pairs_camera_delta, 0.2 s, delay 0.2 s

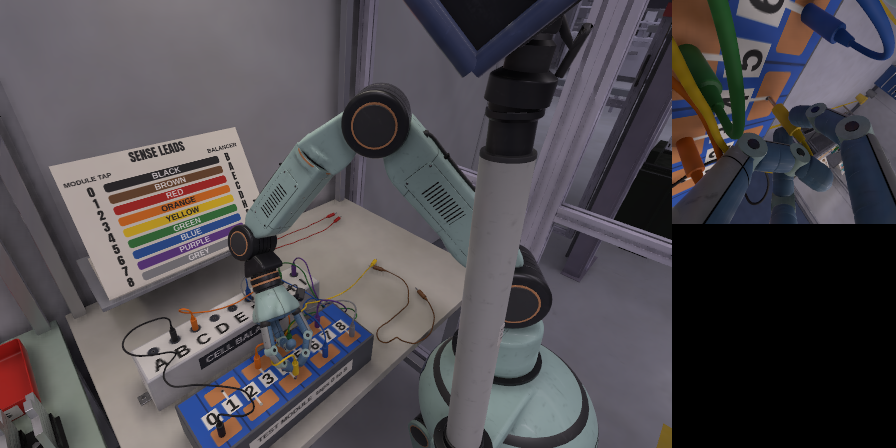R -85 269 709, 33 94 -10, 45 -25 -86, 21, tips 0 29 102, 13 6 146, -11 5 145. Base. Camera 742, 3 -84 -54

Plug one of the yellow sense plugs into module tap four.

position x=-1 y=+10 z=+6 rotation rx=+0.0 ry=+0.0 rz=+0.1 grip=-15 thumb thumb_x=+0 thumb_y=+0 thumb_z=+0 index index_x=-8 index_y=-1 index_z=-3 middle middle_x=+9 middle_y=+0 middle_z=-4 | base forward=+0 left=+0 turn_left=+0.0
